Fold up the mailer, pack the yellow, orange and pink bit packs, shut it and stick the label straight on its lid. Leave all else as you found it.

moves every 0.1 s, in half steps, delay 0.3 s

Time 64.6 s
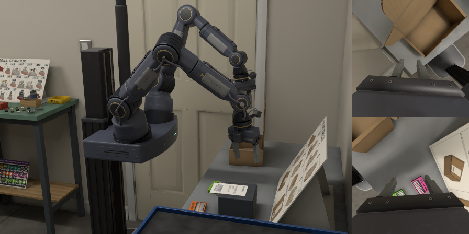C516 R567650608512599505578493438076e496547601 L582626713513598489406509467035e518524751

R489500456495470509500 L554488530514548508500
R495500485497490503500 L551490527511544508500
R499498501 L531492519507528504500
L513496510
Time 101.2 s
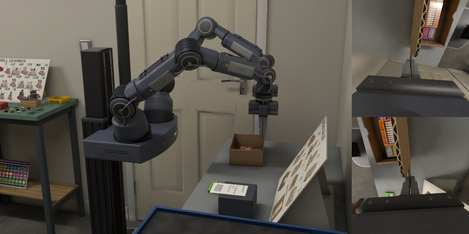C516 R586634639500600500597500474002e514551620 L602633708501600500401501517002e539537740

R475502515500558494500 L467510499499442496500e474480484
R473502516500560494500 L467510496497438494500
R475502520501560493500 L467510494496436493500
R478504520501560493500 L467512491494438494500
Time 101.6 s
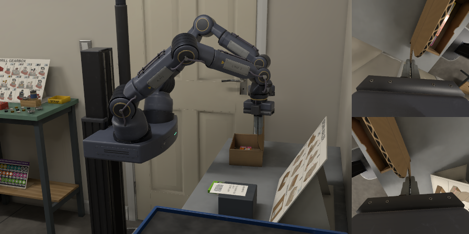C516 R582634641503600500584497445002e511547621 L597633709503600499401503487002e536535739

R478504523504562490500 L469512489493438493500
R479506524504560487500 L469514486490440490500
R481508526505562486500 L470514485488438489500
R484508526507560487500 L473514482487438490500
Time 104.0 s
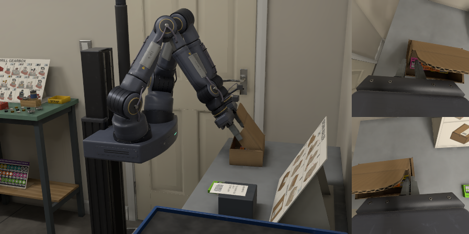C516 R568645655557581487475503403002e492533678 L577643702557581487482497402022e508526711

L491470524504550476535
L502482524505556472500
L506488523507556473500
L505490521507558473500
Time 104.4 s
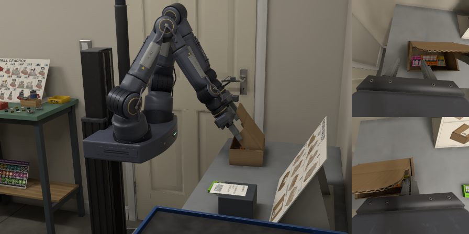C516 R567645655557581487475503403002e492533678 L573635706562574474459503409072e504520726

L505490518504558473500
L504494510504556473500
L506500503505556472500
L504506496505558472500
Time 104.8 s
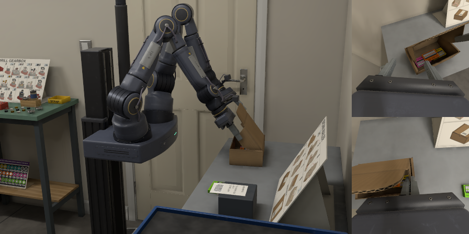C516 R567645655557581487475503403002e492533678 L574632711560563451427518434078e513521741

L504508493505558474500e561532489
L505506491507558473500e558534486
L505506491505556472500e554534491
L504510490504556473500e549536492
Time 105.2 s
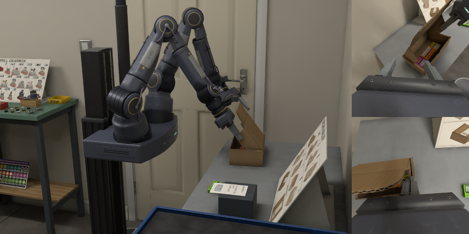C516 R567645655557581487475503403002e492533678 L576633711549555432413534464078e522525743

L505512486505552474500e545536488
L507516476504540482500
L508522463501526487500
R499500499 L509528453
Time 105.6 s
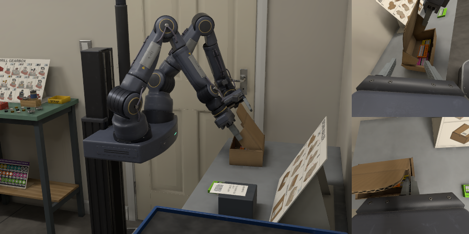C516 R567645655557581487474503403002e492533678 L578636709525550417416554507078e536535740

L509526453501502499474
L505516469
hold
L497498500
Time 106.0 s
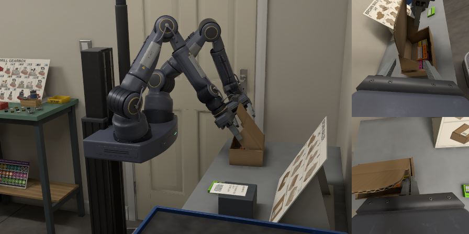C516 R567645655557581487475503403002e492533678 L580641700518550415421559518078e542540735

hold
hold
L497498500500500500500
hold
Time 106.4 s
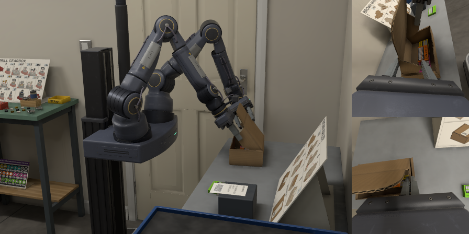C516 R568645655557581487475503403002e492533678 L580642699518550415421559517059e542541735

hold
hold
R499500499500500500520
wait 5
R497498500
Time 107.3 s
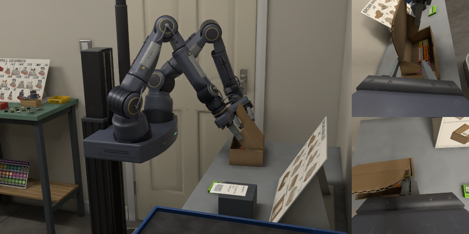C516 R568645655557581487475503403015e492533678 L580642699518550415421558517059e542541735

R496494501
R490482502500500500540
R475452503500498500540
R463428504497490503540
R466424501493472510540
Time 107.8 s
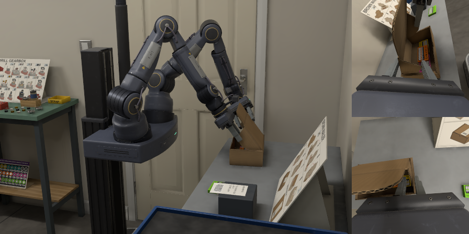C516 R567644655557581487475503403022e491532678 L581642699518550415421558517059e542541735

R481432493486458514540
R494432486482450516538
R497434486482450516500
R498438487483450517500
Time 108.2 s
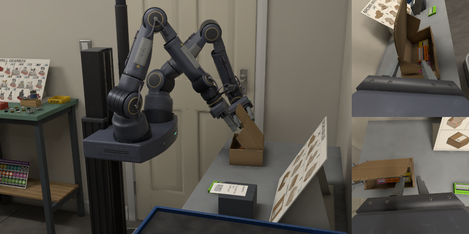C516 R561630656555583492488498401047e479520651 L580642699518550415421558517059e542541735

R504444496483448517500
R514456508483448517500
R527464518483448517500 L499500499
R543476530483448517500
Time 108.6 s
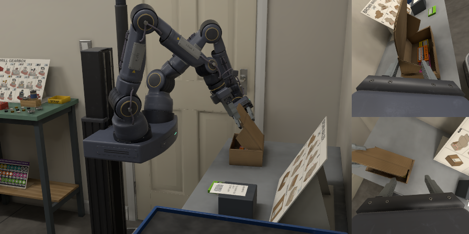C516 R561617653546589499526486404078e474521629 L580642699518550415421558517059e542541735

R555486541482450516500
R563492547482450516500
R562494551485450516500
R555496556485450516500
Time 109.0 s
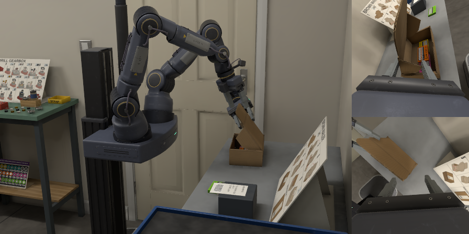C516 R569610658534594503561481423078e485525629 L580642699518550415421558517059e542541735

R546496564483450514500
R535500573483450514500
R520508569485456513500
R497520544492476506500
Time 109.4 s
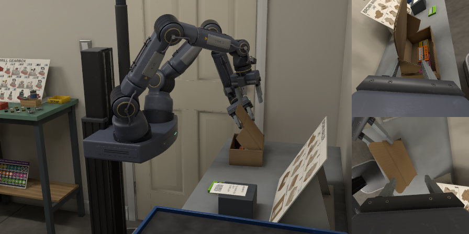C516 R580609668522598502585482450078e499532634 L580642699518550415421558517059e542541735

R479532516497492500500
R473536502
R475538503
R475538503
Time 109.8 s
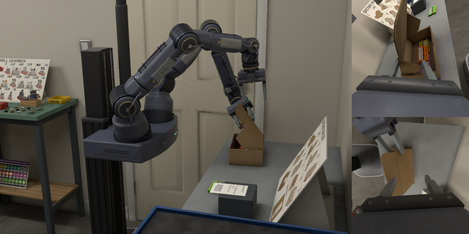C516 R584612682513599497597487479078e509539644 L580642699518550415421558517059e542541735

R473540505
R476542502
R482546502
R486550500
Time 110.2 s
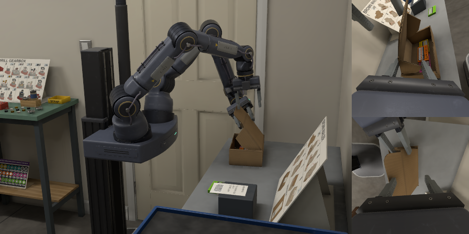C516 R579620683514599497597486479078e508538643 L580642699518549415421559517059e542541735

R493550499
R501548496
R511544494
R522540491
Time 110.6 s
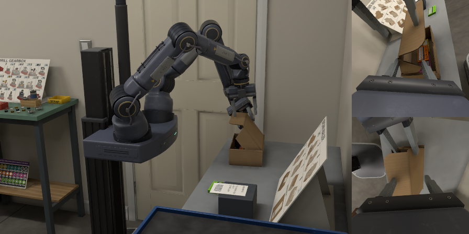C516 R576630683514599497597486479077e510540644 L580642699518549415422559518059e542541735

R524532492500500497478
R506520497500500494500
R490506502498502493500
R490500502498500493500
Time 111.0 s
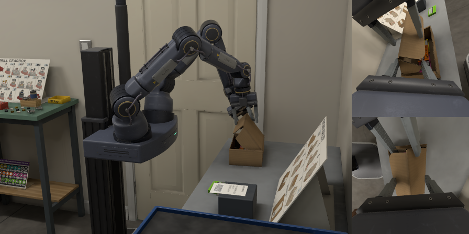C516 R579638682513599497597487479078e514544645 L580642699518549415421559517059e542541735

R497498500
R499498499
hold
hold
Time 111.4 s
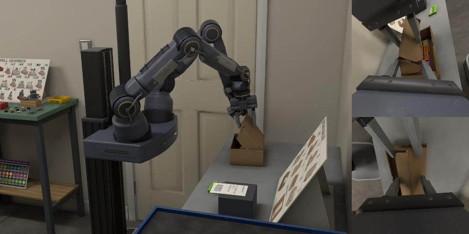C516 R578640683516599496596483479056e513543645 L581642699519550415421559517059e542541735

L496498499500500500518
hold
hold
hold
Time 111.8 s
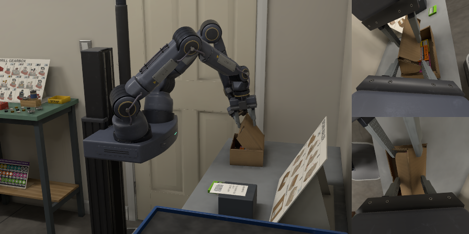C516 R578640683516599496596483479056e513543645 L581642699519550415421559517059e542541735

hold
hold
L499498501
L497496503
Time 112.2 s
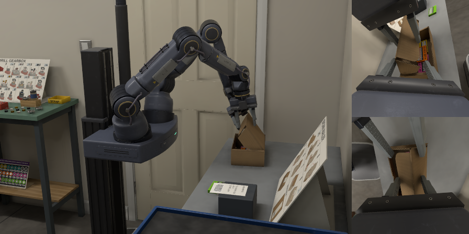C516 R578639683517599496596483479056e513543645 L580642699519550415421559517077e542541735

L502494513501500501500
L510490532503500506500
L529492545506500514460
R497504500 L549510536510498530460
R496508499 L565528521515498542460e540550470
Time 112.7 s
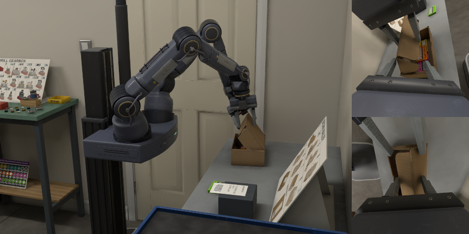C516 R578639683517599496596483479056e513543645 L582641702518551416420557517077e542540736

R496510499 L579538510516498546460e553572462
R494510500 L584542503515498548460e559588468
R494512500 L575544497515498548460
R494512500 L562544490515498542464
